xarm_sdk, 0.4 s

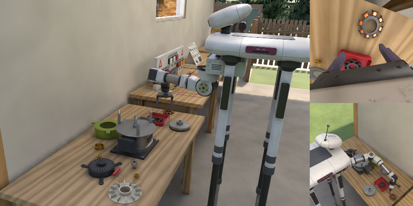R 630 -435 88, -1 0 -100, -88 -48 1, 100. Base. Camera -17 1576 850, 32 -89 -33, -94 -35 3
arm.set_servo_cartesian([630.0, -434.8, 87.8, 179.6, 0.0, -61.4])
arm.set_gripper_position(777)
base.move(0.0, 0.0, 0.0)

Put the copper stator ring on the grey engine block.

arm.set_servo_cartesian([625.8, -504.4, 55.9, 179.9, -0.7, -92.8])
arm.set_gripper_position(844)
